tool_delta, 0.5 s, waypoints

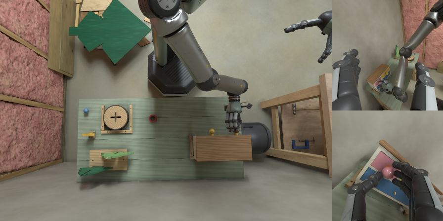R 377 1044 10, 1 0 -100, -72 -69 -1, 25, tips 0 -21 144, 23 19 146, 0 22 147, -23 17 146. L 483 632 303, -80 7 -60, -55 32 77, 126, tips 0 76 145, 23 -74 147, 0 -74 147, -23 -74 147. Base. Camera 1190, 0 99 10, 100 0 0

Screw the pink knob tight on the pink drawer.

R503501502501501610484t500508497i500497499m500493498r500497499 L500500499 B500500500
